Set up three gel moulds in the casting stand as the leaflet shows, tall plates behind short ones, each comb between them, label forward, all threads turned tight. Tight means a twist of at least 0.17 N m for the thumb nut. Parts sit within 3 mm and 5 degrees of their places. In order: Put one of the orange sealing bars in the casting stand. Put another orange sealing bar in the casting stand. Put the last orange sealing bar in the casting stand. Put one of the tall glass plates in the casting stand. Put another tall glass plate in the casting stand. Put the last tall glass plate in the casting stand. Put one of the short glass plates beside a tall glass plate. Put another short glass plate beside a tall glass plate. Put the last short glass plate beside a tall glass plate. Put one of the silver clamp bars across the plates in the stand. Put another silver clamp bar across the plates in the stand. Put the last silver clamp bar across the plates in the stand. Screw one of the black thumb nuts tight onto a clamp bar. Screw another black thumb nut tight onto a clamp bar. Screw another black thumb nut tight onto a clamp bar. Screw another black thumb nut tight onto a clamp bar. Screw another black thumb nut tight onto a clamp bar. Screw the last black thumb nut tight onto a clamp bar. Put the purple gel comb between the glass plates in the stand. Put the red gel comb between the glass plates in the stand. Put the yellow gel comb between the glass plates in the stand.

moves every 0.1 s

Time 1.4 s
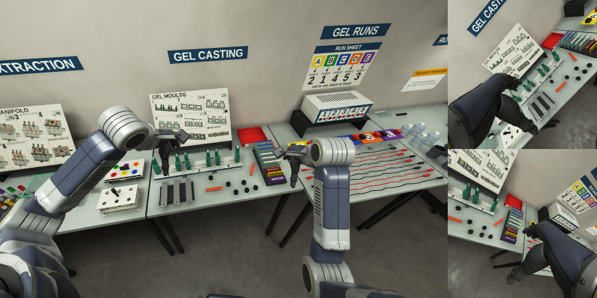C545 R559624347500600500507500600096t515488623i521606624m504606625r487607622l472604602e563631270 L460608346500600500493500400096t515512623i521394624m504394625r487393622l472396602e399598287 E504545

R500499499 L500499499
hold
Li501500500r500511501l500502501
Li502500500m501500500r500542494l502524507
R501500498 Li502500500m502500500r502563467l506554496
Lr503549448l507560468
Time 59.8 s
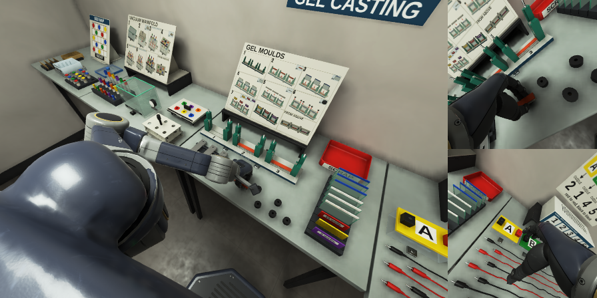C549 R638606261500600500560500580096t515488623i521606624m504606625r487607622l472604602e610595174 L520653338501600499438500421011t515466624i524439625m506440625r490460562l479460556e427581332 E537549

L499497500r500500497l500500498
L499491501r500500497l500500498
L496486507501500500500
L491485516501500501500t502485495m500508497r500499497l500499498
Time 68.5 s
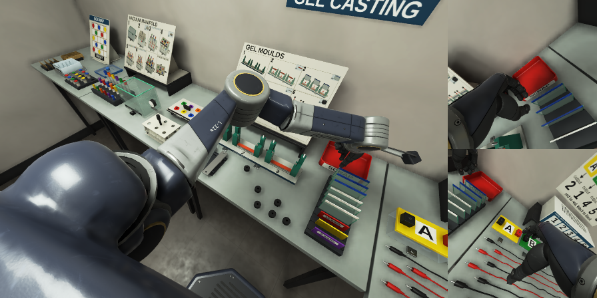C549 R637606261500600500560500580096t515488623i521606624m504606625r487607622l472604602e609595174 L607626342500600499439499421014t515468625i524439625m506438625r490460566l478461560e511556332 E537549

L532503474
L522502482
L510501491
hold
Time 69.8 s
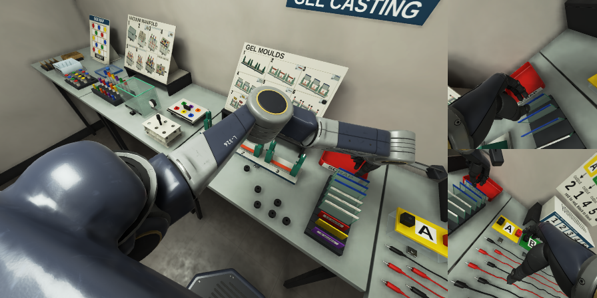C549 R637606261500600500560500580096t515488623i521606624m504606625r487607622l472604602e609595174 L616629336500600500439500421014t515468625i524439625m506438625r490460566l478461560e522560323 E537549

L499516504
L499514501t500495500i500503500m500504500
L498511500t500494500i500504500m500505500
L498508500t500494500i500504500m500505500
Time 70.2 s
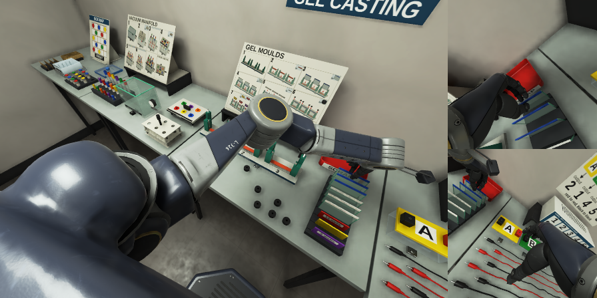C549 R637606261500600500560500580096t515488623i521606624m504606625r487607622l472604602e609595174 L616635337500600500439500421006t515463625i524442625m506442625r490460566l478461560e522564322 E537549

L498504500t500495500i500505500m500505500
Lt500495500i500505500m500505500
Lt500495500i500505500m500505500
Lt500497499i500501500m500501499
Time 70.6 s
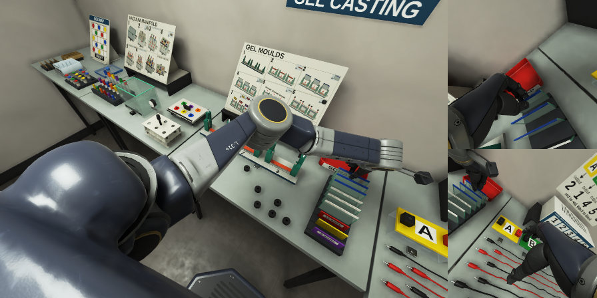C549 R637606261500600500560500580096t515488623i521606624m504606625r487607622l472604602e609595174 L616636337500600500439500421000t515460625i524446626m507446626r490460566l478461560e522564322 E537549

Lt500492497i499502499m499503498r500500499l501500499
Lt501486495i499504498m499505497r500500497l501500497
Lt501485494i498506497m499507496
Lr500500497l501500497
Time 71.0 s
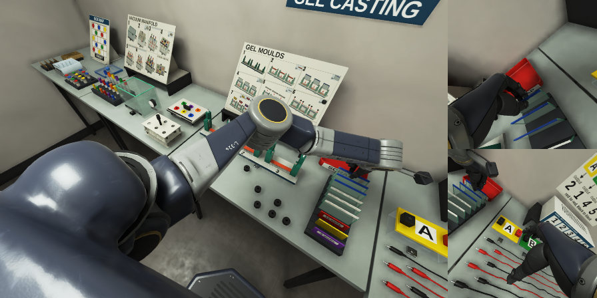C549 R637606261500600500560500580096t515488623i521606624m504606625r487607622l472604602e609595174 L616636337500600500439500421000t515458624i523446625m506446625r490460563l479461557e522564322 E537549

L499497499i499507497m500508496r500500497l501499497
L499489499r500500497
L498478500r500500497l500500498
L496466501r500499497l500500498e498480503
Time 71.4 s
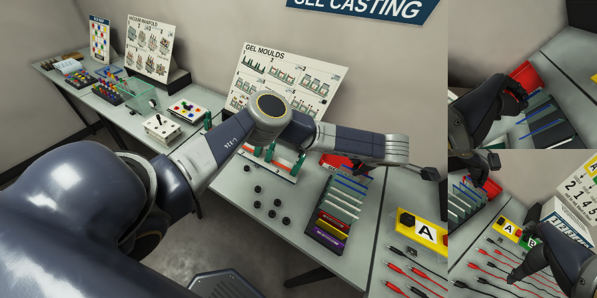C549 R637606261500600500560500580096t515488623i521606624m504606625r487607622l472604602e609595174 L616629337500600500439500421000t515458624i524446625m507446625r490460560l479460554e522562323 E537549

L493458500501499500500
L484456500502499500500t501486495r500499498l500499498
L473460500502500501500
L458472500503500501500
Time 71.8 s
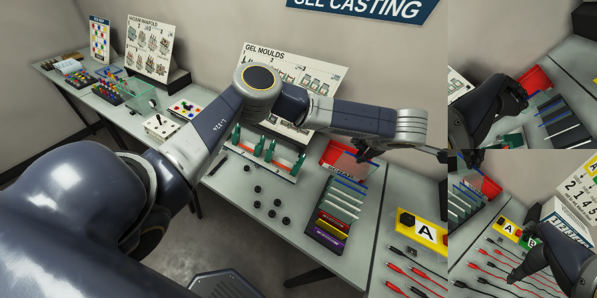C549 R637606261500600500560500580096t515488623i521606624m504606625r487607622l472604602e609595174 L607612337500600503440502420000t515459624i524446625m507446625r490459557l479459552e515551328 E537549

L447485499503499500500r500499499l500499499e461475523
L441495500502499500500e458478521
L439500502502499501500e455483519
L440501508503500501500r499499499e454487516
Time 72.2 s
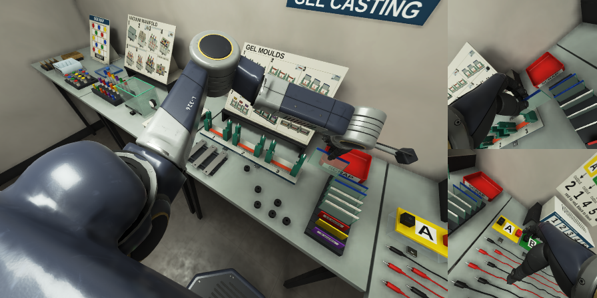C549 R637606261500600500560500580096t515488623i521606624m504606625r487607622l472604602e609595174 L582610338500600507441506420000t515459624i524446625m507446625r490458557l478459551e497541337 E537549

L443502516503500501500e453489513
L451504527502499501500e455494510
L461506536501499501500e460499507
L474508534501500501500e472503505
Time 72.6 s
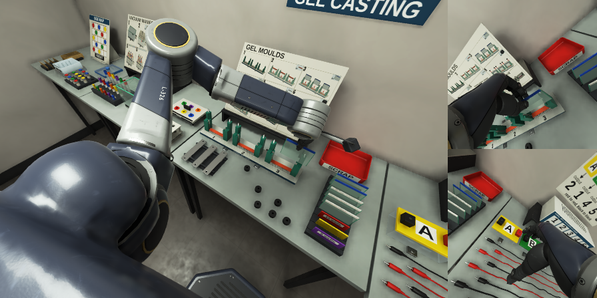C549 R637606261500600500560500580096t515488623i521606624m504606625r487607622l472604602e610595174 L564611349499599511441508420000t515459624i524446625m507446625r490457556l478459551e477537342 E537549

L485507526501500501500e484504503
L493504514
hold
hold
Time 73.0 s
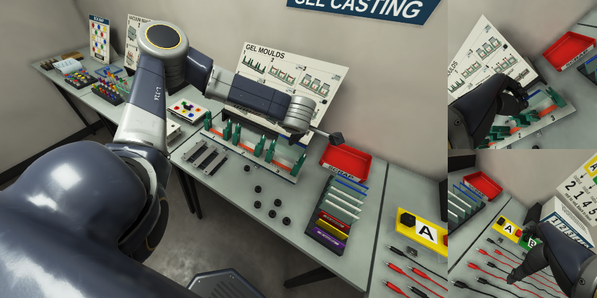C549 R637606261500600500560500580096t515488623i521606624m504606625r487607622l472604602e610595174 L560613356498599511441508420000t515459624i524446625m507446625r490457556l478459551e472538343 E537549

L499499499
L499499500t502485495
L500501502500500501500
L501503503499500502500
L501504503498500502500
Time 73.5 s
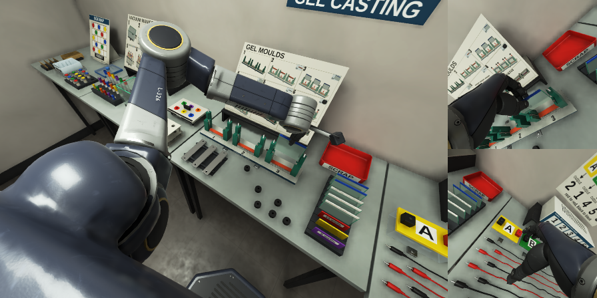C549 R637605261500600500560500580096t515488623i521606624m504606625r487607622l472604602e610595174 L561614357496599511441506420000t516458625i524446625m507446625r490457556l478459551e473539343 E537549

L501503503498500502500
L500504502498500501500
L499505500
L498504499
